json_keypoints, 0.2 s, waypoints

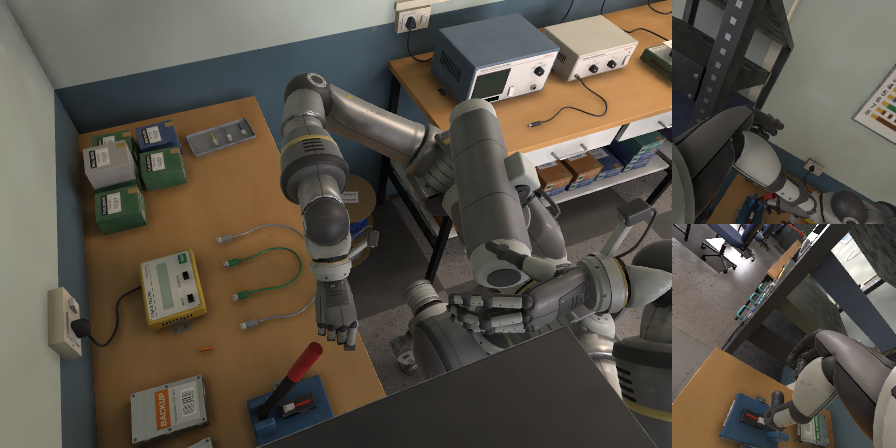R 552 63 265, 3 8 -100, 18 98 8, 22, tips 13 15 90, 14 62 91, 5 37 62, -8 34 55, -18 33 50. L 435 166 546, 54 -79 -30, -83 -55 -8, 81, tips 13 10 103, 18 -89 104, 3 -89 105, -11 -90 102, -24 -88 86. Camera 690 371 1004, -22 -57 -79, -93 36 1
{"right": {"points": [548.1, 53.1, 384.2, 548.4, 42.0, 262.9, 555.8, 83.1, 266.4], "thumb": [12.8, 14.9, 90.0], "index": [13.6, 62.3, 91.0], "middle": [4.8, 36.6, 61.9], "ring": [-8.5, 33.6, 55.0], "little": [-17.6, 32.9, 49.7]}, "left": {"points": [370.0, 260.7, 582.0, 393.4, 138.9, 542.6, 477.2, 194.0, 550.2], "thumb": [12.6, 10.3, 103.3], "index": [17.8, -89.0, 104.3], "middle": [3.3, -89.5, 105.3], "ring": [-10.6, -90.1, 102.1], "little": [-23.6, -87.9, 85.7]}}

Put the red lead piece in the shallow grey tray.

{"right": {"points": [549.0, 55.1, 333.3, 550.2, 42.7, 212.5, 555.0, 79.8, 214.5], "thumb": [13.8, 17.1, 90.5], "index": [14.2, 57.6, 91.5], "middle": [4.8, 37.1, 62.3], "ring": [-8.5, 34.1, 55.8], "little": [-17.9, 32.9, 50.6]}, "left": {"points": [371.2, 260.9, 581.8, 394.5, 139.1, 542.3, 478.3, 194.3, 549.9]}}
